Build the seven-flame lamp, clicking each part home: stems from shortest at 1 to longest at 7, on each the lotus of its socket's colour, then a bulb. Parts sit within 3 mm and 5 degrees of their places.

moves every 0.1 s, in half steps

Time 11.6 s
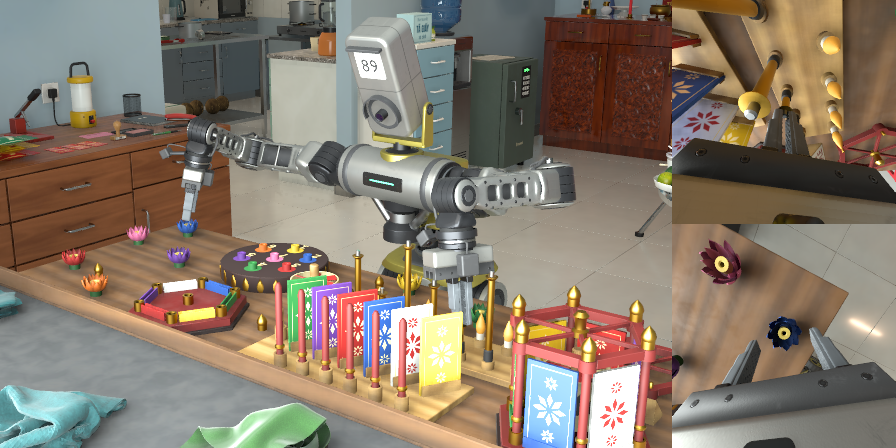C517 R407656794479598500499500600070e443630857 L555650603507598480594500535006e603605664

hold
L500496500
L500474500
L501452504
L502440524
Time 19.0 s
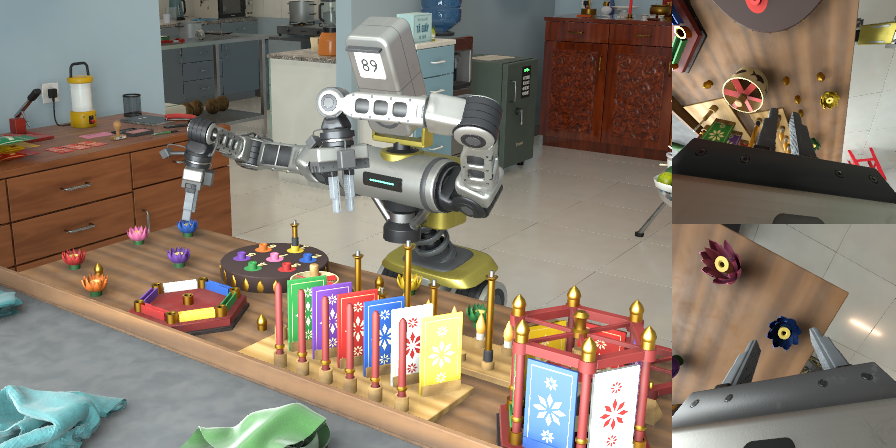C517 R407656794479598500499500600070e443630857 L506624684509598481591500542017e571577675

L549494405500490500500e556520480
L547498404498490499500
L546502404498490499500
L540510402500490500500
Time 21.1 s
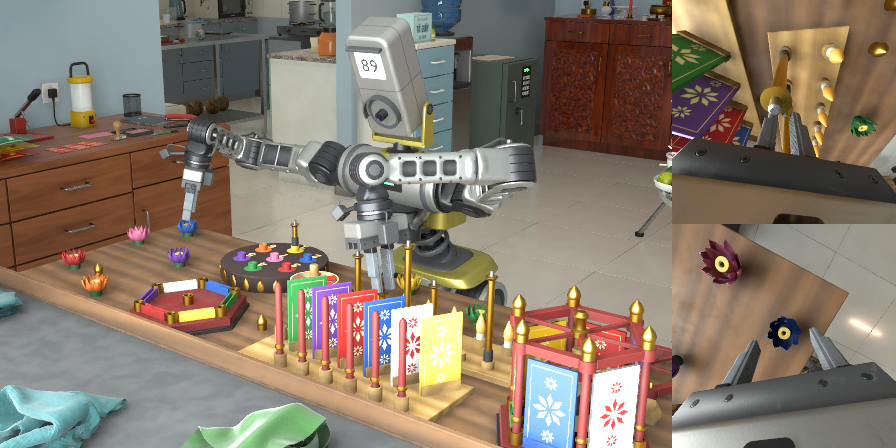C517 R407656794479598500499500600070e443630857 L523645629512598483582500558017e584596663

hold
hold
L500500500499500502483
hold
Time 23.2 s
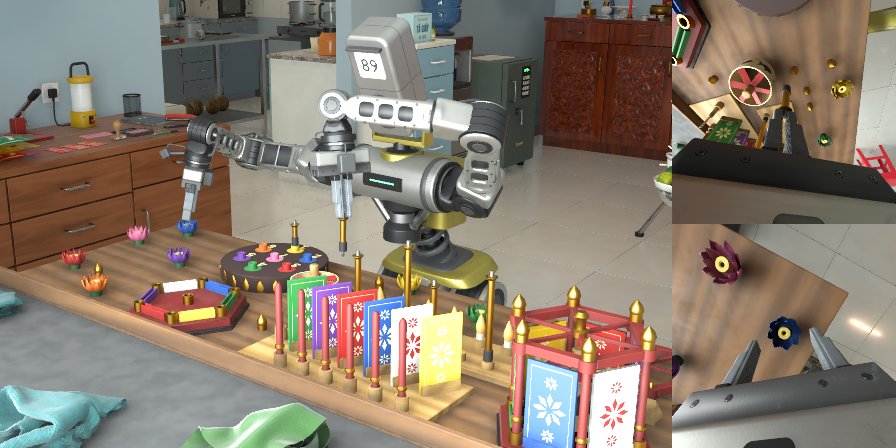C517 R407656794479598500499500600070e443630857 L504624680507598482593500536006e570578674

L449504594500502500500e434478536
L447508594500504500500e433480539
L449514594498504499500
L451518593498506499500
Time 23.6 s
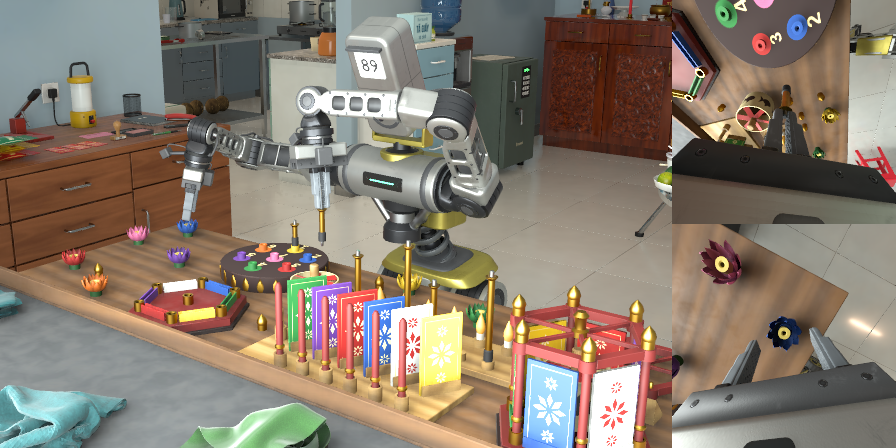C517 R407656794479598500499500600070e443630857 L493625701507598481594500534006e555573683

L458526587500510500500
L468530578502512501500
L480532555502510501500
L491530531500506500500
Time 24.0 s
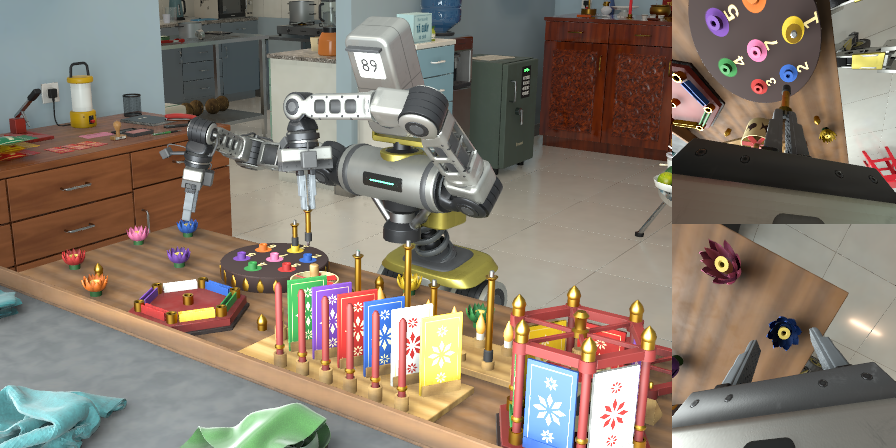C517 R407656794479598500499500600070e443630857 L486631717506598480596500527006e544574690

L498518512
hold
hold
hold
hold
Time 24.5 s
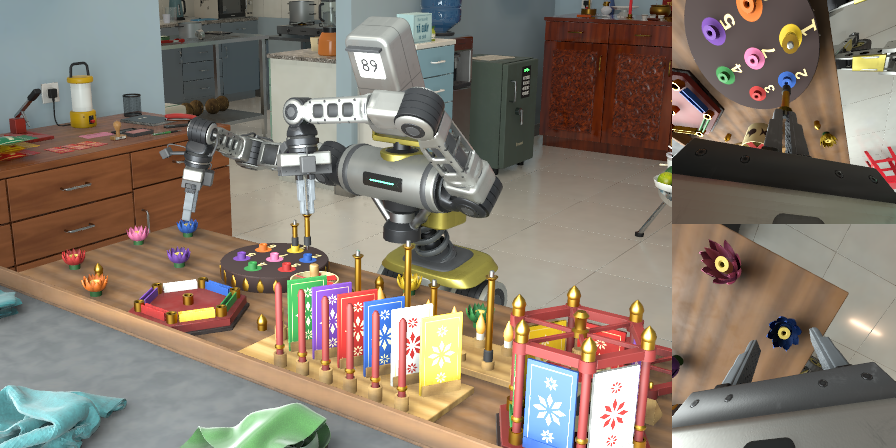C517 R407656794479598500499500600070e443630857 L485634719506598480596500526006e542574690

L500510500e504498501
L500518500
L500522500
L500522500
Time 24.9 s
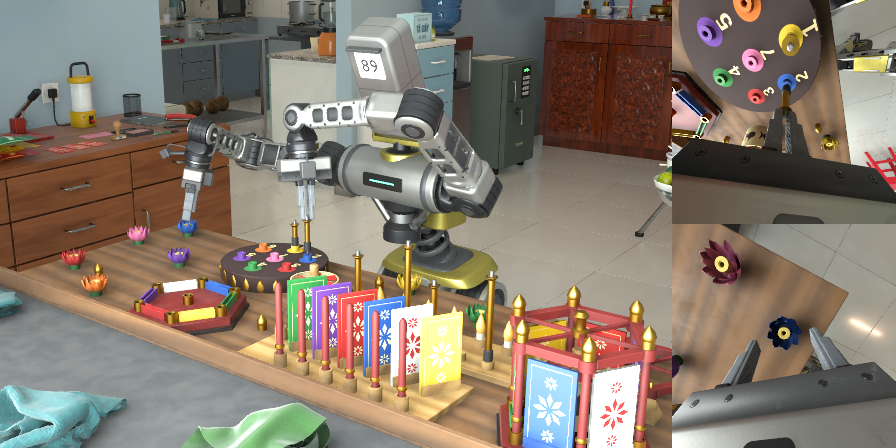C517 R407656794479598500499500600070e443630857 L485637719506598480596500527006e542575691

L500526500
L500526500
L500528500
L501534498
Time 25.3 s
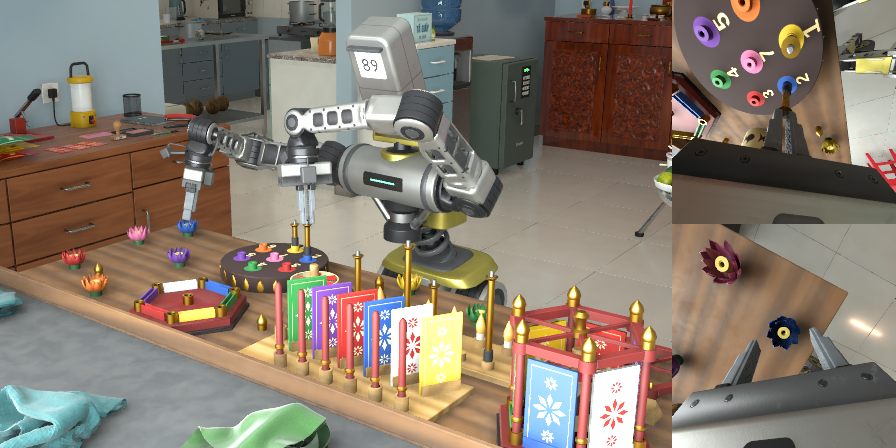C517 R408656795479598500499500600070e443630857 L485640719505598479596501527006e541575690

L501536498
hold
hold
L501518498
L501504498
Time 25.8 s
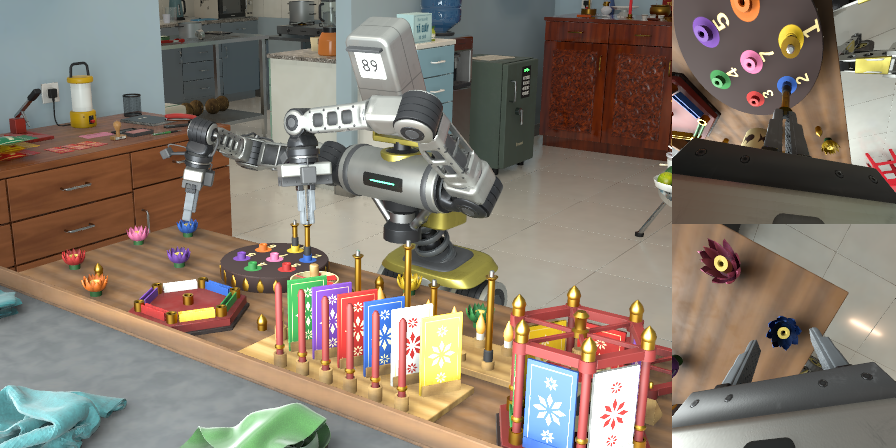C517 R407656794479598500499500600070e443630857 L485640719506598480596500527006e541576690

L501500498
L501500498500502500511
hold
L500500500500500500500
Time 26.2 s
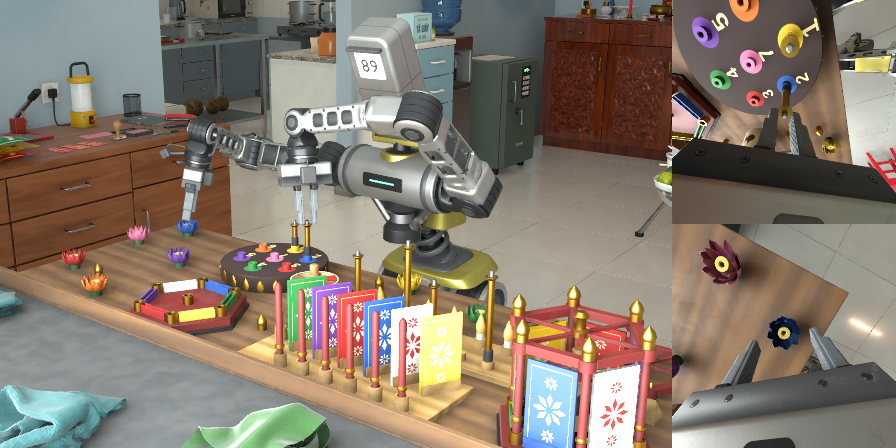C517 R407656794479598500499500600070e443630857 L485639719506598480597500526017e542576690

hold
L500498500
L499484502
L499472497
L504476476500504500500
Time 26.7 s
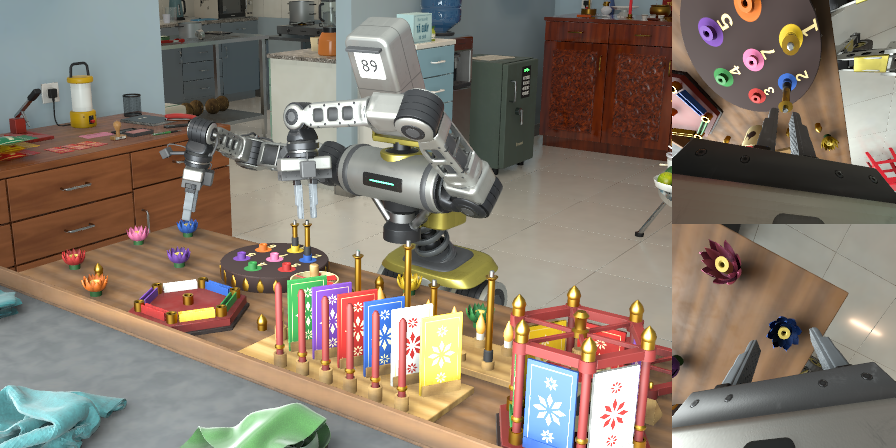C517 R407656794479598500499500600070e443630857 L485636718505598480597500526017e542575690

L510486448500508500500e530498477
L525484424498512499500
L539476410496514499500
L549470405496516499500
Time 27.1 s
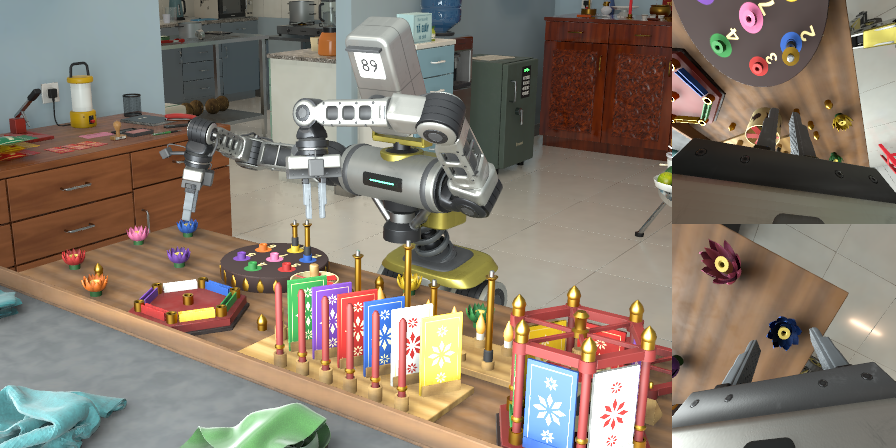C517 R407656794479598500499500600070e443630857 L492631701504598478599500517017e552575682

L555468407496516499500
L558464410496514501500e582508466
L558462410496512501500e582508474
L559462413496510499500e576512479
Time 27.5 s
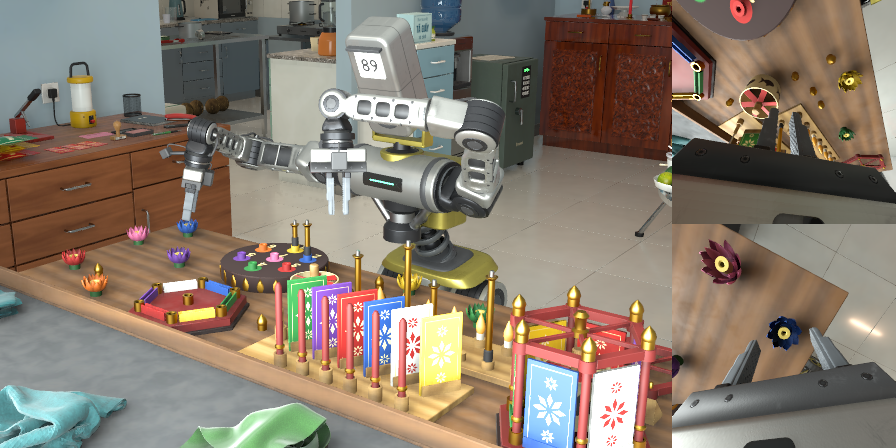C517 R407656794479598500499500600070e443630857 L504624682501597476600501506017e570578674

L561462414494508498500e571516481
L562460416494506500500e569518487
L562462416494506500500e567510497
L565464415494504498500e564504506
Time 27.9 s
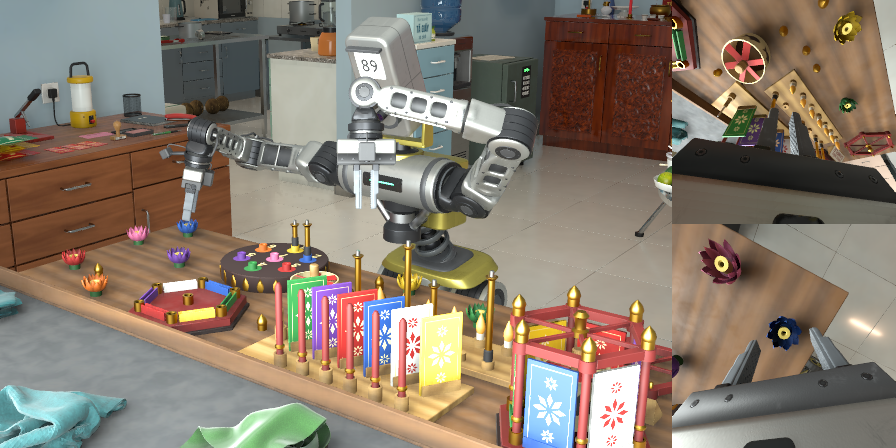C517 R407656794479598500499500600070e443630857 L517615663500596472600500501017e585581671

L567464416494500498500e558508504
L567466416496498501500e549516499
L567468416496498501500e543518499
L569472416496496499500
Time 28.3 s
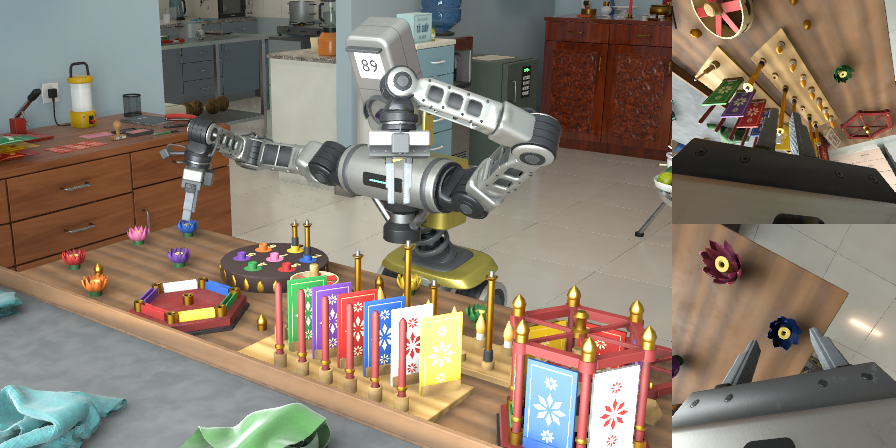C517 R407656794479598500499500600070e443630857 L532608645500595469600501502017e597584671

L569474416496494499500
L569478414496492499500
L571484415498490499500
L571492415500490500500
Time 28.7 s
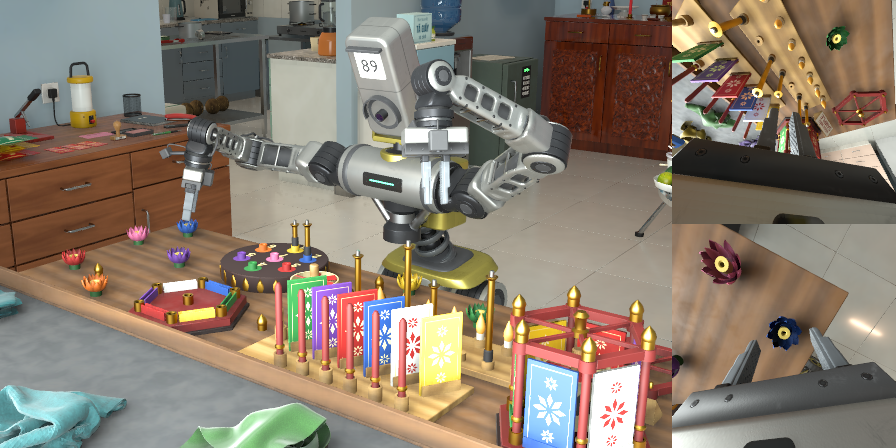C517 R407656794479598500499500600070e443630857 L547604626502595469600500509017e602588671

L572498413500490500500e509506499
L570506413503490499500
L567514416503490499500
L564532417502490501500
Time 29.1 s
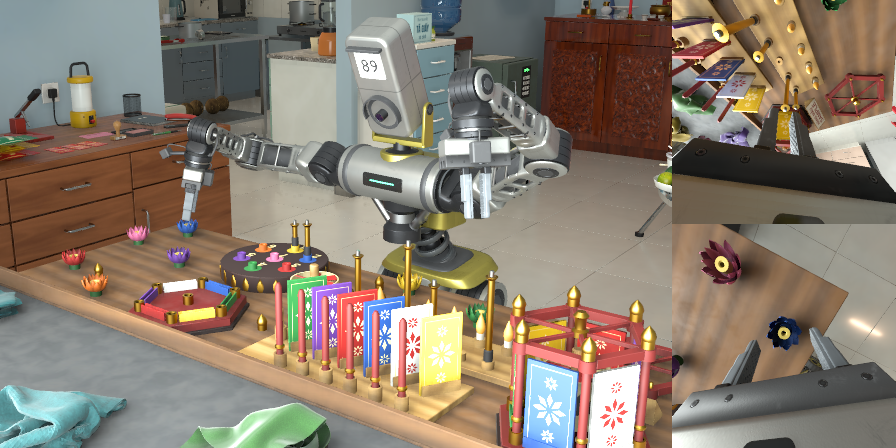C517 R407656794479598500499500600070e443630857 L562606608505596471599500516017e602590670

L561544420504490501500
L553560425506490502500
L544572433506492500500
L535584445506492500500
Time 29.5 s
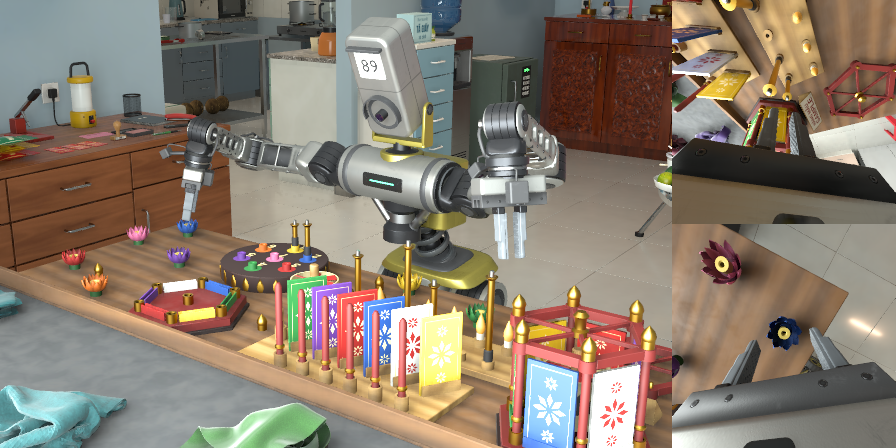C517 R407656794479598500499500600070e443630857 L574620593506597477597500522017e599595666

L524586458506492502500
L512574472504494501500
L505554485504496501500
L500528494
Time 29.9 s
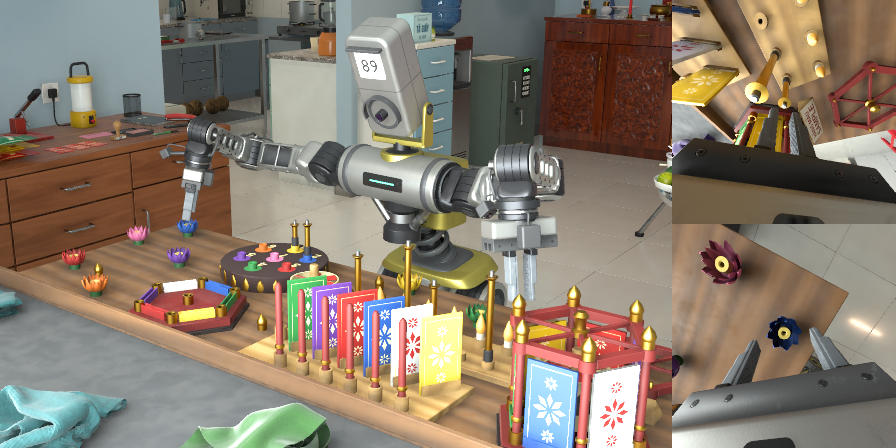C517 R407656794479598500499500600070e443630857 L576634588505598480596500527017e598601663

L499510497
hold
hold
hold
L501514498
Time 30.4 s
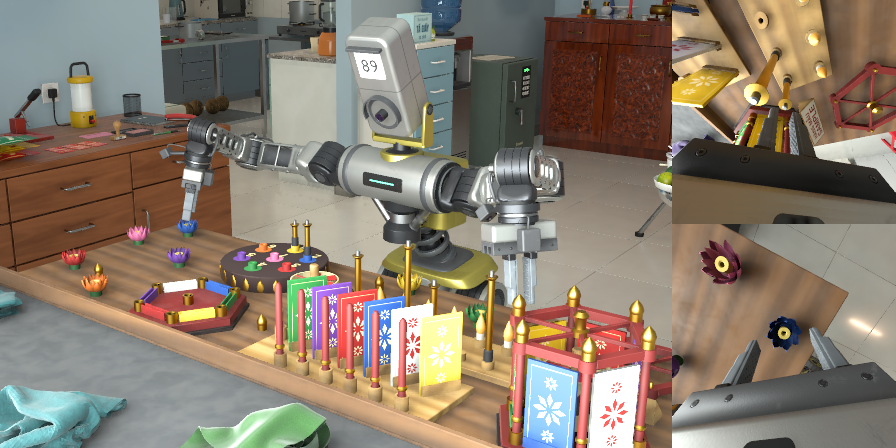C517 R407656794479598500499500600070e443630857 L576635587505598480596500526017e598602663

L501530496
L501530496
L499520496
hold
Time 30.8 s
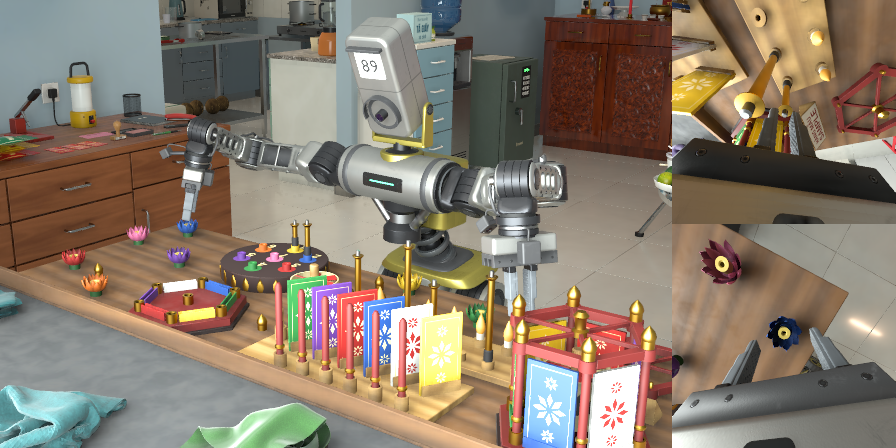C517 R407656794479598500499500600070e443630857 L576640587505598480596500527017e599604662

L500504500
hold
L500500500500500500483
hold
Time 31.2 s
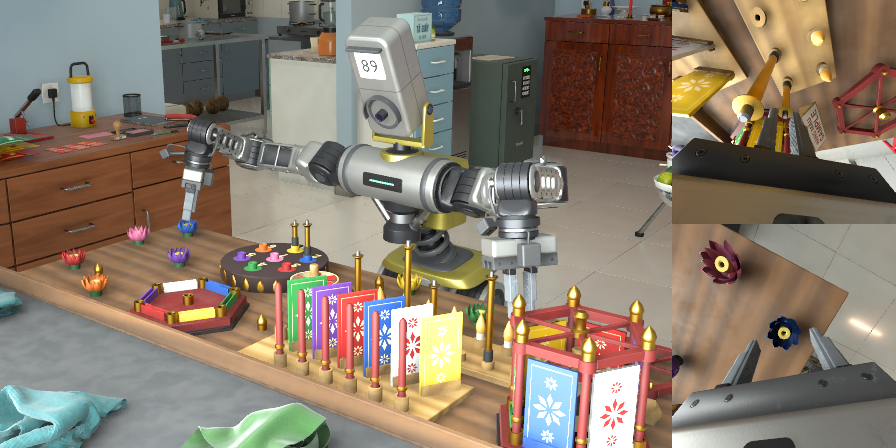C517 R407656794479598500499500600070e443630857 L576640587505598480596500527012e600604662

hold
hold
L500488500
L500464500
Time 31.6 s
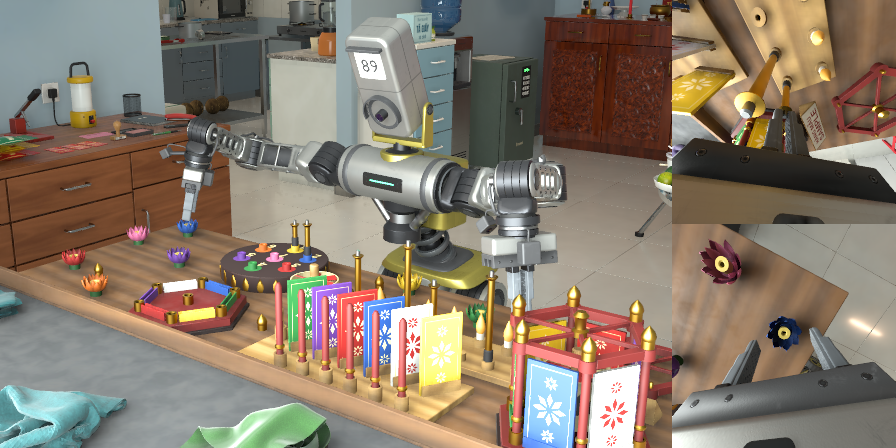C517 R407656794479598500499500600070e443630857 L576638587505598480596500526006e599604662

L498440510498500499500
L498428529494502498500
L492428550491502497500
L481434570490502498500
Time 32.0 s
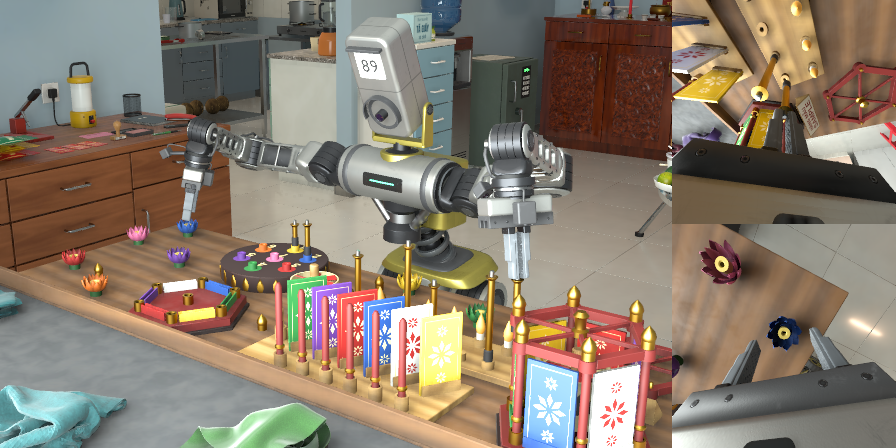C517 R407656794479598500499500600070e443630857 L575624594507597475597500525006e602599665

L464444583492504497500
L452456587494504498500
L443468586496506499500e517488512
L437476586500506500500e505482510
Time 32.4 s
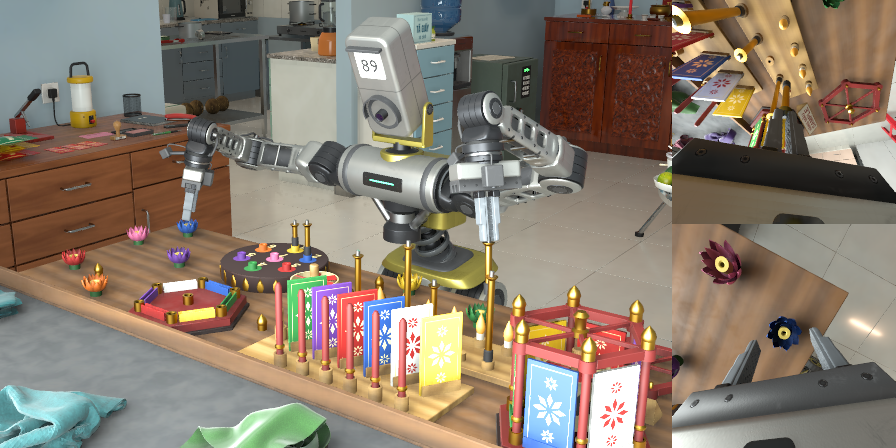C517 R407656794479598500499500600070e443630857 L565615613507595470598500522006e610597669

L431482586502506501500
L426488586502508501500
L423492585504510501500
L421496582508508501500e471466504
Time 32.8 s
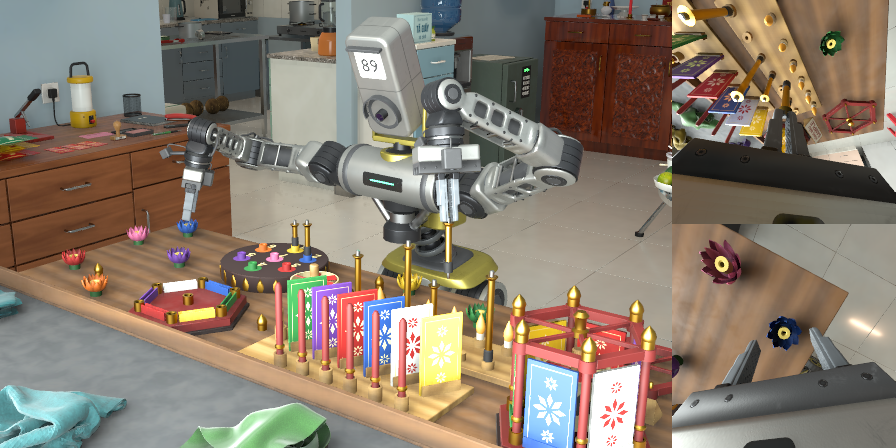C517 R407656794479598500499500600070e443630857 L549612631505596471599500516006e607594669

L419500581510508502500e465456509
L418502581510508502500e459462507
L418506579510508502500e452470502
L416508578510506502500e448472502
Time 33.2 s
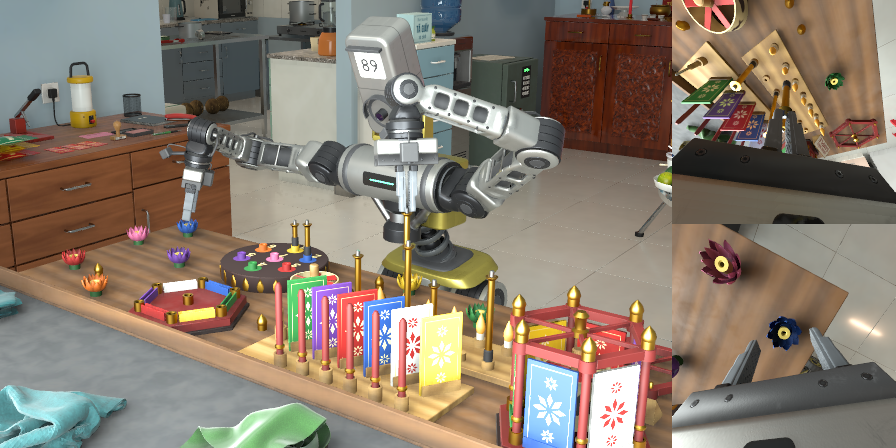C517 R407656794479598500499500600070e443630857 L532612648503597477599499511006e598585671

L418510579510504502500e443472505
L417510576510504502500e438476505
L418512574510502502500e434478506
L418514574508500503500e431478509
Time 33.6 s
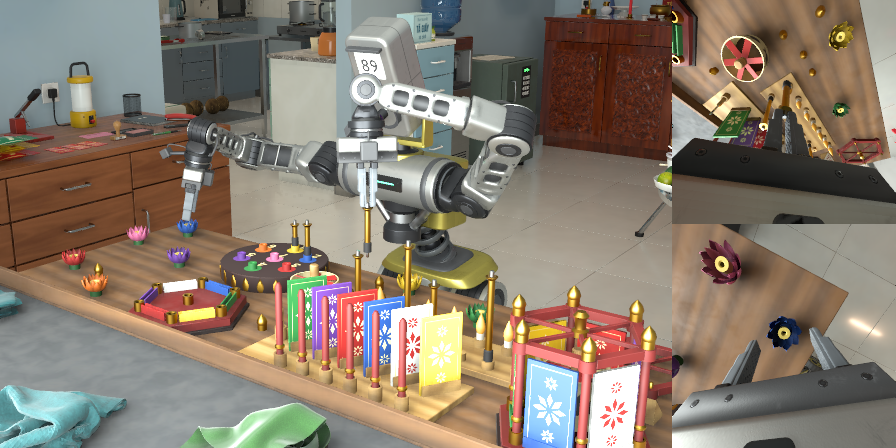C517 R407656794479598500499500600070e443630857 L514615665502599484600499509006e585580672

L418516573506498502500e429478515
L418518573504496501500e425480520
L420518573502494501500e421484525
L420520573500492500500e420486528
